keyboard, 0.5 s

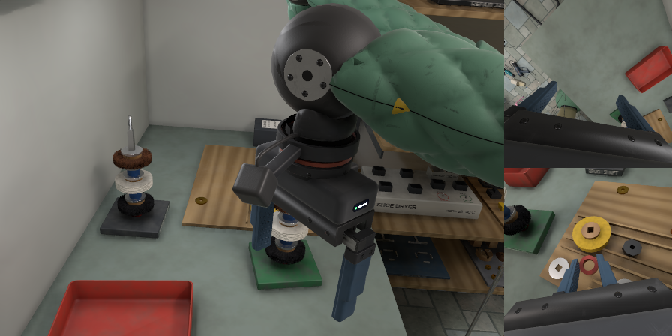R 182 691 1176, -60 71 -37, -52 0 85, 32. L 66 302 350, 0 100 0, -61 0 79, 110. Base. Camera 777, 3 48 88, 100 -6 0

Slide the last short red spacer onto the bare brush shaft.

R> a19 r59 s5 q1 x32 L> s1
